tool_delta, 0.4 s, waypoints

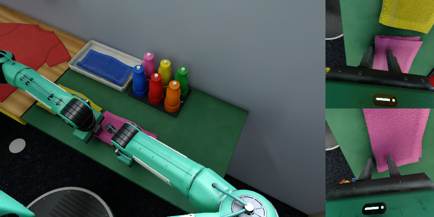R -70 815 286, 5 99 11, 47 -12 87, 35. L -226 815 369, 7 99 12, 46 -14 88, 36. Base. Camera 841, 3 86 51, 100 -4 0

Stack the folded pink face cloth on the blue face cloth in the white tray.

R500498508500500500500 L500498508 B500500500
